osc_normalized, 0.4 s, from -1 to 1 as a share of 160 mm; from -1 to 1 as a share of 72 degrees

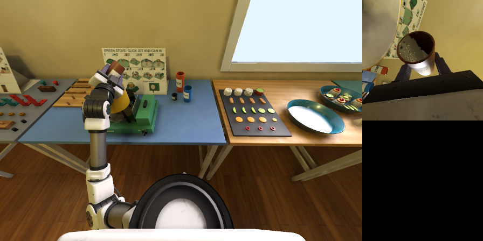R 762 302 290, 99 8 5, -9 57 81, 55. Base. Head 0 50. Camera 247 0 566, 64 0 -77, 0 -100 0

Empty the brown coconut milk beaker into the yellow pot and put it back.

[0.076, -0.074, -0.058, 0.162, 0.164, 0.000, 0.12, 0.000, 0.000, 0.000, 0.000, 0.000]
